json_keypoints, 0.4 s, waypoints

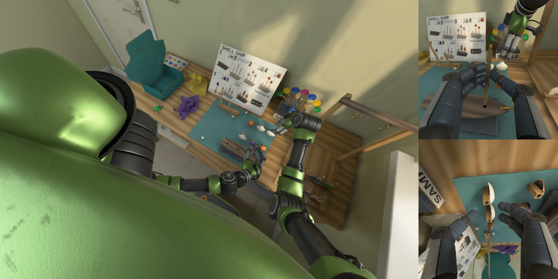R 650 -44 885, 3 32 -95, -100 -1 -3, 35, tips 0 -27 145, 12 25 146, -12 25 147. L 445 -8 936, 98 15 -16, 12 -98 -15, 1, tips 0 9 145, 12 -9 146, -12 -9 146. Base. Camera 85 34 1611, 37 24 -90, 55 -84 0
{"right": {"points": [647.3, -82.6, 998.9, 677.6, -43.4, 886.2, 623.1, -44.0, 884.5], "thumb": [0.0, -26.6, 145.1], "index": [11.5, 25.2, 146.4], "middle": [-11.5, 25.0, 146.6]}, "left": {"points": [327.5, -25.4, 955.8, 445.8, -18.2, 934.4, 443.2, 2.7, 937.6], "thumb": [0.0, 9.0, 144.8], "index": [11.5, -9.4, 146.3], "middle": [-11.5, -9.4, 146.2]}, "base": [0.0, 0.0, 0.000]}

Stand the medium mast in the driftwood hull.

{"right": {"points": [646.9, -82.2, 1000.0, 677.5, -43.1, 887.3, 622.3, -43.7, 885.7], "thumb": [0.0, -26.8, 145.2], "index": [11.5, 26.0, 146.4], "middle": [-11.5, 25.9, 146.5]}, "left": {"points": [327.4, -25.3, 956.3, 445.6, -17.5, 934.9, 443.2, 2.1, 937.9], "thumb": [0.0, -7.4, 137.2], "index": [11.5, 5.0, 140.2], "middle": [-11.5, 5.0, 140.1]}, "base": [0.1, 0.0, 0.000]}
